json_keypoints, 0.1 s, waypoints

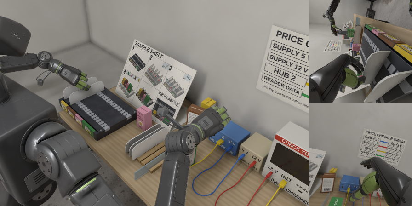R 482 -368 263, 64 26 -73, 76 -35 54, 96, tips 15 -12 123, 21 106 124, 4 106 125, -13 107 122, -28 104 102. L 515 304 106, 68 -21 -71, 21 97 -9, 12, tips 15 -33 124, 24 -60 125, 6 -61 125, -10 -41 64, -22 -40 58. Base. Camera -190 -676 887, 63 49 -61, 62 -79 0
{"right": {"points": [405.7, -399.7, 349.8, 437.8, -347.8, 231.3, 526.3, -388.8, 294.0], "thumb": [15.0, -12.0, 123.1], "index": [21.1, 105.7, 124.2], "middle": [4.0, 106.2, 125.3], "ring": [-12.5, 106.7, 121.6], "little": [-28.2, 104.4, 102.2]}, "left": {"points": [433.3, 329.2, 190.9, 518.0, 319.7, 104.9, 511.1, 288.1, 107.7], "thumb": [14.9, -33.2, 123.9], "index": [23.6, -60.4, 125.4], "middle": [6.5, -60.9, 125.0], "ring": [-9.6, -41.0, 64.0], "little": [-21.6, -39.6, 58.0]}, "base": [0.0, 0.0, 0.000]}

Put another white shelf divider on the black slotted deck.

{"right": {"points": [405.7, -399.8, 349.6, 437.8, -347.8, 231.2, 526.3, -388.9, 294.0], "thumb": [14.9, -11.9, 123.1], "ring": [-12.6, 106.7, 121.6]}, "left": {"points": [431.9, 314.4, 222.2, 516.6, 305.1, 136.2, 509.6, 273.2, 139.0], "thumb": [14.9, -32.9, 123.9], "index": [23.5, -60.5, 125.4], "middle": [6.5, -60.3, 124.9], "ring": [-9.7, -40.1, 65.6], "little": [-20.6, -39.5, 59.6]}, "base": [0.2, -0.4, 0.000]}
